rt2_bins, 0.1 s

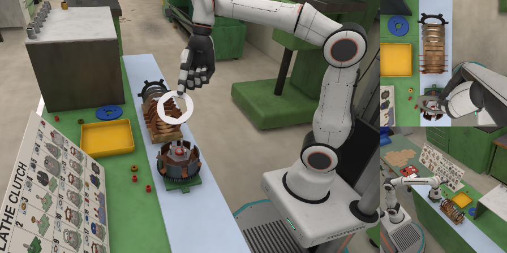R 487 -239 1078, 50 63 -60, -34 -49 -80, 0, tips 21 57 176, 23 75 178, 9 64 89, -14 60 79, -31 59 72. Base. Camera 710 506 1498, -27 -77 -59, -95 30 4

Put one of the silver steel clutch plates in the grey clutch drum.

0 126 140 119 142 117 115 255 128 128 128 128 128 128 128 128 128 128 128 128 128 128 128 128 128 128
